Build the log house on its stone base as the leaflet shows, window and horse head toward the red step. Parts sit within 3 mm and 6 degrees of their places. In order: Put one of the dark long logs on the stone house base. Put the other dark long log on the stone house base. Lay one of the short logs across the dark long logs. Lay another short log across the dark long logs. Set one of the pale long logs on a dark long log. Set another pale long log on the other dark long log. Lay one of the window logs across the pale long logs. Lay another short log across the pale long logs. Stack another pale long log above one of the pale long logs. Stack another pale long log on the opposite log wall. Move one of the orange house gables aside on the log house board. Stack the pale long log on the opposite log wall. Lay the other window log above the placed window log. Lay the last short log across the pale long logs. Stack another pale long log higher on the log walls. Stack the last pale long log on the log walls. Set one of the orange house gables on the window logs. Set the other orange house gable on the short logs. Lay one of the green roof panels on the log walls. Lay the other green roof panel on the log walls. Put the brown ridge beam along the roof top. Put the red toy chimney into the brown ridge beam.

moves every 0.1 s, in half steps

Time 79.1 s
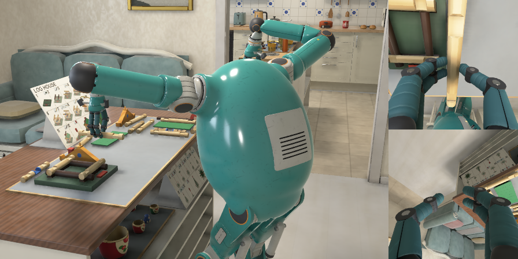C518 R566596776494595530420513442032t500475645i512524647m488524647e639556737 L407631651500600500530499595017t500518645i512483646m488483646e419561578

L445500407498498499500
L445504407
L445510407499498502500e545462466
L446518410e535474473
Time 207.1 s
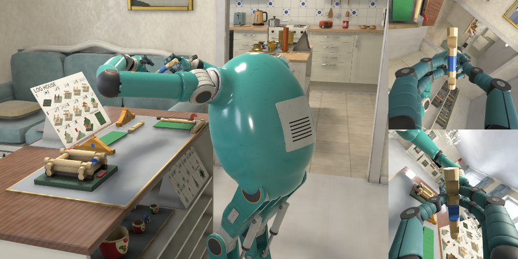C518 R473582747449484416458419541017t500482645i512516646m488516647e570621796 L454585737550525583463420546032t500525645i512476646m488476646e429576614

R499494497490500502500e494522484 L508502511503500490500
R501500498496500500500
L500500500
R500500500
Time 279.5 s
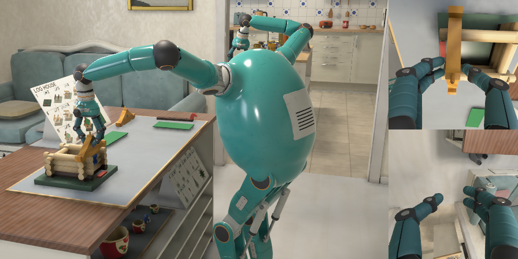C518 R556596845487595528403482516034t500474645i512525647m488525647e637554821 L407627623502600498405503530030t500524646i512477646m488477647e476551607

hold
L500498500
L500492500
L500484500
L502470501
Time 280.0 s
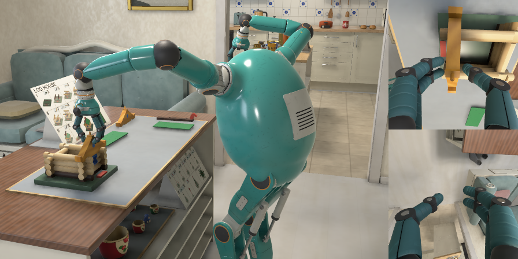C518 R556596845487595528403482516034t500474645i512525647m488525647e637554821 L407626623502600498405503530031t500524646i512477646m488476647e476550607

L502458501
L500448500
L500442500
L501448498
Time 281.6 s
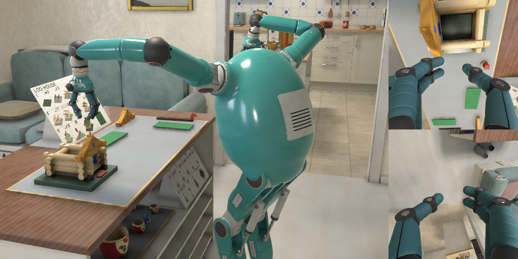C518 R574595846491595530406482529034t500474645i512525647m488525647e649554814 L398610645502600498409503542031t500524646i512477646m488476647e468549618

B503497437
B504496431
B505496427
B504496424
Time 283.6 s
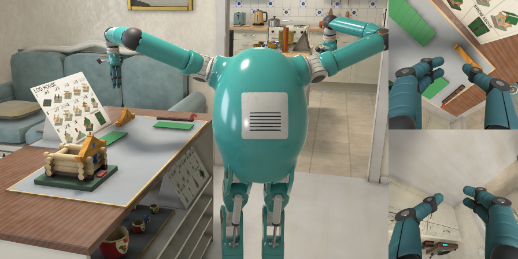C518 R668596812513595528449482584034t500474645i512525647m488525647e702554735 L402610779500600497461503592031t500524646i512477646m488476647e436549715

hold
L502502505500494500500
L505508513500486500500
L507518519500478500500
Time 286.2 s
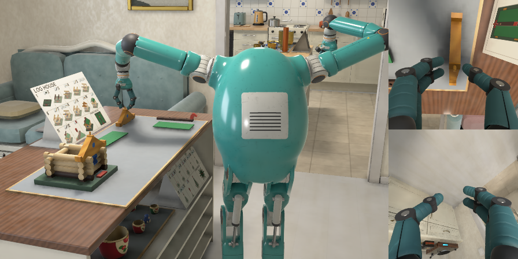C518 R668596811513595528449482584034t500474645i512525647m488525647e702554735 L409644801500600499405500530031t500524646i512477646m488476647e432557736

L496538505
L496532503
L499524502
L500518500
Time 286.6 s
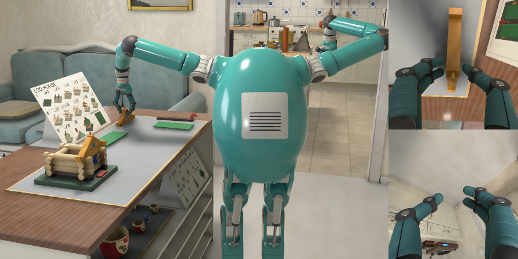C518 R668596811513595528449482584034t500474645i512525647m488525647e702554735 L409650802500600499405500530031t500524646i512477646m488476647e431559739

L500512500
hold
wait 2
Lt500495500i500504501m500506500
hold
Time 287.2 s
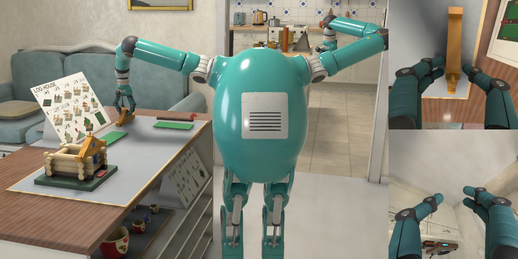C518 R668596811513595528449482584034t500474645i512525647m488525647e702554735 L408651802500600499405500530030t500524646i512477646m488477647e431560739

Lt500495500
Lt500495500i500506500m500506500
Lt500495500i500506500m500506500
Lt500499500i500506500m500501500
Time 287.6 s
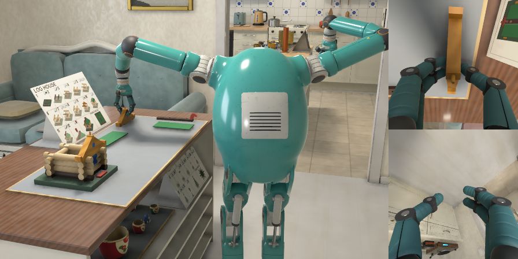C518 R668596811513595528449482584034t500474645i512525647m488525647e702554735 L409651802500600499405500530019t500519646i512482647m488483647e431560739

Lt500497499i500502499m500503499
Lt500492497i500505498m500506498
Lt500488495i500507496m500509496
Lt500488495i500508497m500509496
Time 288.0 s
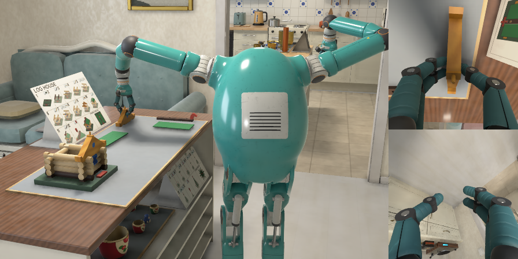C518 R668596811513595528449482584034t500474645i512525647m488525647e702554735 L408651802500600499405500530018t500518646i512483647m488483647e431560739

L500494500t500488496i500509497m500510497
L501484498t500488496m500510497
L500468500
L500452500
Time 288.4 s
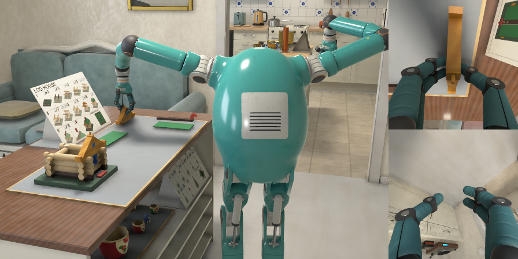C518 R668596811513595528449482584034t500474645i512525647m488525647e702554735 L409648802500600499405500530017t500517646i512483647m488483647e431559738

L500434500
L501416498
L500410500e501490479
L498414499
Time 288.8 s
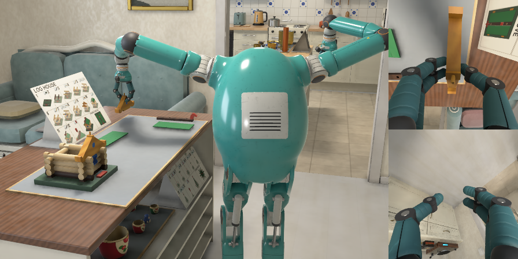C518 R668595811513595528449482584034t500474645i512525647m488525647e702554735 L409631802500600499405500530017t500517646i512483647m488483647e432555733

L500430500
L500448500
L500466500
hold
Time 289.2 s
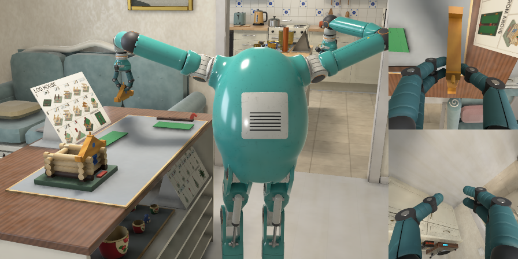C518 R668596811513595528449482584034t500474645i512525647m488525647e702554735 L409619802500600499404500530017t500517646i512483647m488483647e432554731

L500496500
hold
hold
B499501503
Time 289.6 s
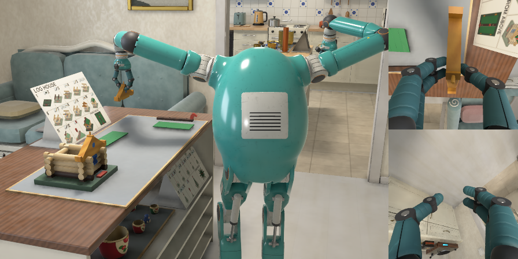C518 R668596812513595528449482584034t500474645i512525647m488525647e702554735 L409619802500600499404500530017t500517646i512483647m488483647e432554732

B495503512
B490506525
B485509539
B481512550
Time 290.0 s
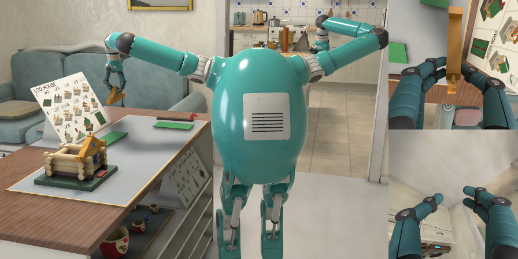C518 R656596815511595529442482579034t500474645i512525647m488525647e698554740 L399619783500600499402500521017t500517646i512483647m488483647e429554718

B477514560
B474516567
B472517573
B471517574
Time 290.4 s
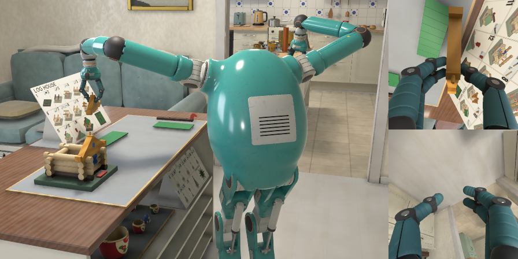C518 R626595820505595531427482566034t500474645i512525647m488525647e684554755 L381619735500600499400500501017t500517646i512483647m488483647e424554680

B471517575
B472516573
B474515568
B476514561
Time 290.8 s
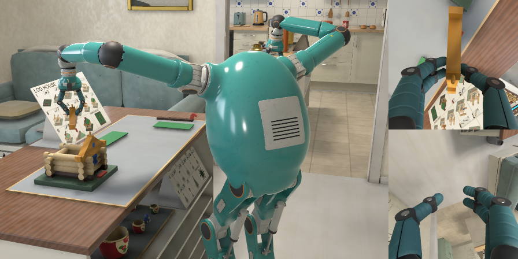C518 R596595818498595531414482549034t500474645i512525647m488525647e665554767 L374619682500600500402500479017t500517646i512483647m488483647e428554637

B480512551
B485509541
B490506529
B494504515
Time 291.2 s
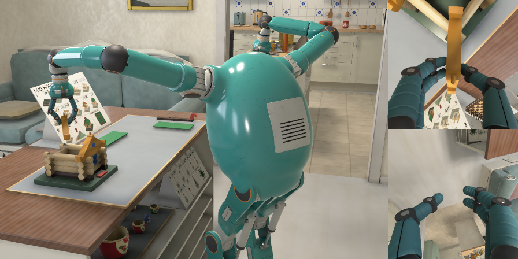C518 R580595814495595531410482539034t500474645i512525647m488525647e653554772 L375619655500600500405500468017t500517646i512483647m488483647e435554613

hold
hold
hold
hold
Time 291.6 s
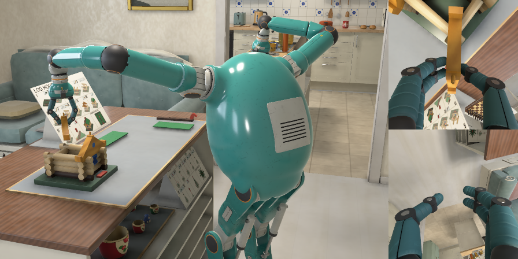C518 R580596814494595530410482539034t500474645i512525647m488525647e653554772 L375619655500600499405500468017t500517646i512483647m488483647e435554612

hold
hold
L500494491500506500500
L501488480500514500500
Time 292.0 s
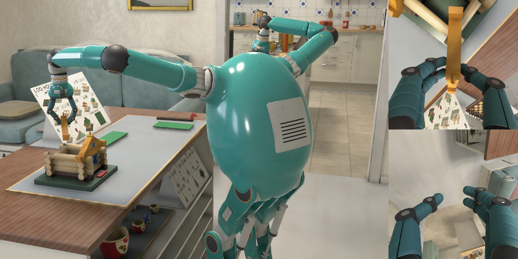C518 R580596814494595530410482539034t500474645i512525647m488525647e653554772 L375618653500600499404500471017t500517646i512483647m488483647e436554611

L501488470500522500500
L501494461500530500500
L500498453500534500500
L502500450500536500500
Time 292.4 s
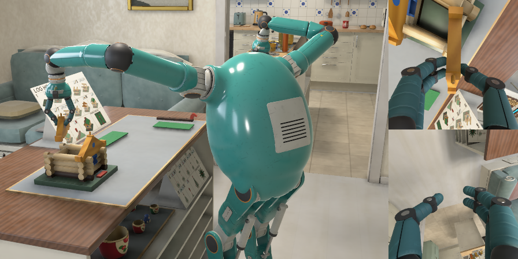C518 R580596814494595530410482539034t500474645i512525647m488525647e653554772 L375617645500600499400500494017t500517646i512483647m488483647e439552608

L501504447500538500500
L502506450500538500500
L501506456500534500500
L500508462500528500500
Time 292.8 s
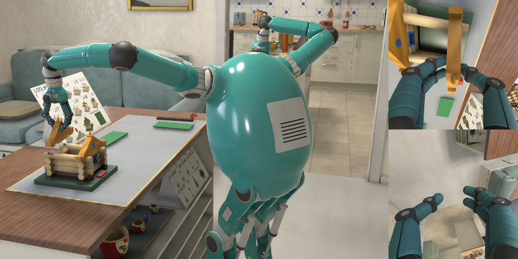C518 R580596814494595530410482539034t500474645i512525647m488525647e653554772 L376618634501600500402501520017t500517646i512483647m488483647e443551605

L500508471500520500500
L501510480500514500500
hold
hold
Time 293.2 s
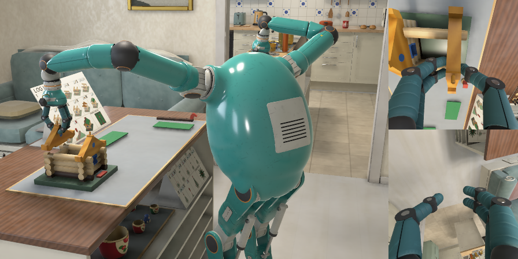C518 R580596814494595530410482539034t500474645i512525647m488525647e653554772 L376620631501600500404501528017t500517646i512483647m488483647e444551604

hold
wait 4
L500512504500502500500
L497524505
L497526505500502500500
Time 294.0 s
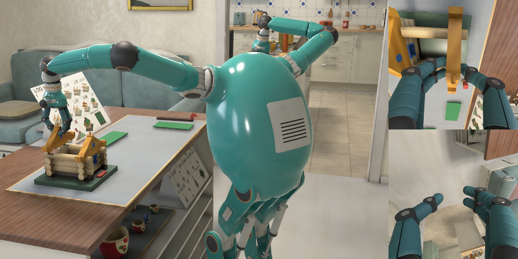C518 R580596814494595530410482539034t500474645i512525647m488525647e653554772 L376622631501600500404501529017t500517646i512483647m488483647e444551604

L498522504
L500518500
L500514500
L500510500
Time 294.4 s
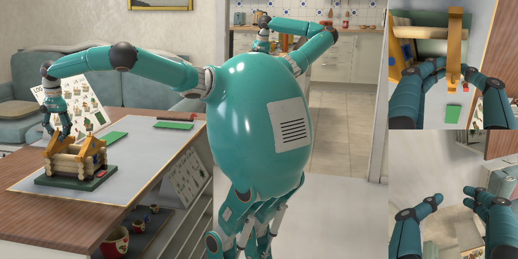C518 R580596814494595530410482539034t500474645i512525647m488525647e653554772 L376626632501600500404501530017t500517646i512483647m488483647e443551605

L500506500e499508497
hold
hold
L500500500
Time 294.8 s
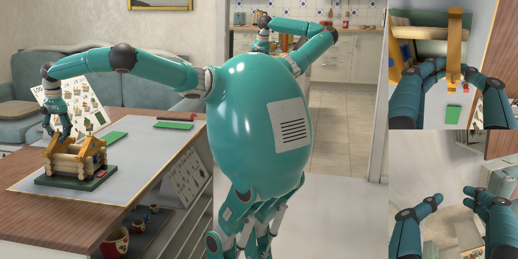C518 R580595814494595531410482539034t500474645i512525647m488525647e653554772 L375627632500600500404501530018t500518646i512483647m488483647e443552604

hold
Lt500491497i500507498m500508497
Lt500497499i500502499m500503499
Lt500501500i500499500m500499500
Lt500502500i500498500m500498500
Lt500503500i500497500m500497500
Lt500504500i500496500m500496500
Lt500512500i500489500m500488500
Lt500518500i500482500m500481500
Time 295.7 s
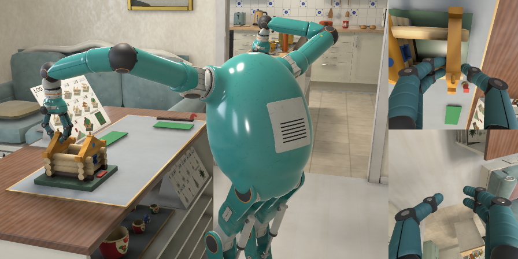C518 R580596814494595530410482539034t500474645i512525647m488525647e652554772 L375627632500600500404501530029t500524646i512478647m488478647e443552604

Lt500524499i500476499m500476499
Lt500527499i500473499m500473499
hold
Li500488500
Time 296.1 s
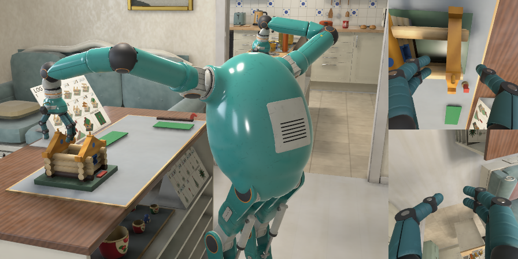C518 R580596814494595530410482539034t500474645i512525647m488525647e652554772 L375627632500600500404501530085t500552645i512450647m488450647e443552604

Lt500504500
hold
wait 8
L500498500
L500490500
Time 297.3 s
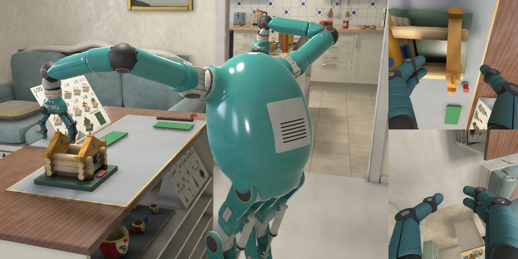C518 R580596814494595530410482539034t500474645i512525647m488525647e652554772 L375627632500600500404501530094t500556645i512445647m488445646e443552604

L501482503
L503472512
L508466529
L517480557500502500500
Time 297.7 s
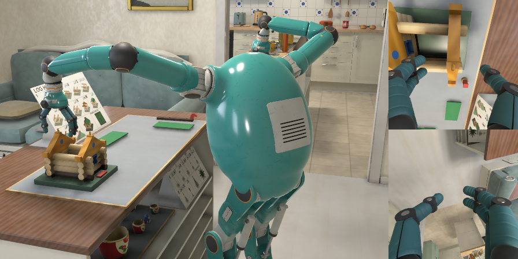C518 R580595814494595531410482539034t500474645i512525647m488525647e652554772 L376621635500600500404500529094t500556645i512445647m488445646e443552604

L524500585
L527514600501502498500
L528520602
L528524602500502500500
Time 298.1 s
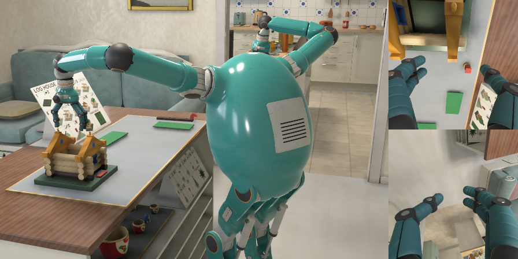C518 R580596814494595530410482539034t500474645i512525647m488525647e652554772 L382623655501600500405501531094t500556645i512445647m488445646e439553609

L526526602
L528528602
L528528602502502501500
L527530600
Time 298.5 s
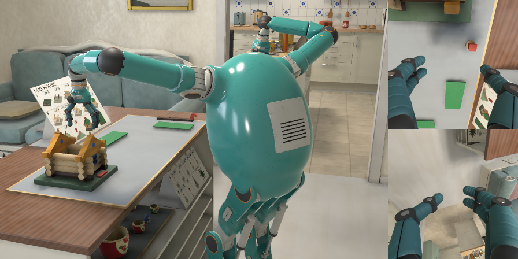C518 R580596814494595531410482539034t500474645i512525647m488525647e652554772 L388629677500600500405500532094t500556645i512445647m488445646e430558618

L527532600500502500500
L527532600
L527534600500502500500e466530570
L527536600e472526573
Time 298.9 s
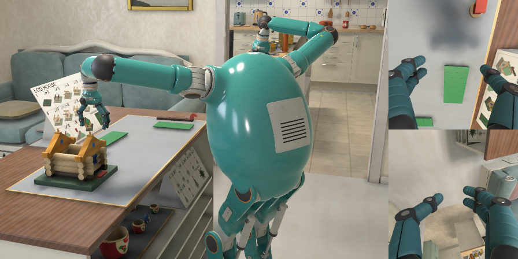C518 R580595814494595531410482539034t500474645i512525647m488525647e653554772 L394637699500600499406500533094t500556645i512445647m488445646e422565632

L526536597502502501500
L527542595
L524540594
L523540582500502500500
